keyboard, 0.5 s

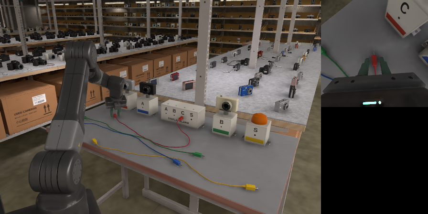R -262 549 1336, -16 91 39, 93 0 38, 30. Base. Camera 570, 0 35 94, 100 0 0

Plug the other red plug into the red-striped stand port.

> f1 w1 x30
